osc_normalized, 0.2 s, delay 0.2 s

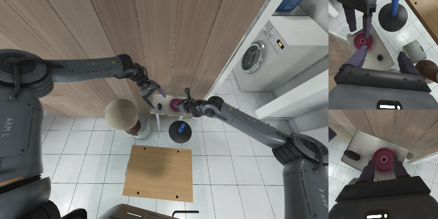R 587 -14 79, 50 41 -76, 63 -78 0, 52. L 541 116 139, -21 -55 -81, -82 54 -16, 88. Base. Head 12 64. Camera 220 12 714, 43 9 -90, 20 -98 0

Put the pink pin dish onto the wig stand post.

[0.053, 0.041, -0.119, 0.000, 0.000, 0.000, 0.58, 0.000, 0.000, 0.000, 0.000, 0.000, 0.000, -0.87, 0.000, 0.000, 0.000, 0.000, 0.000]
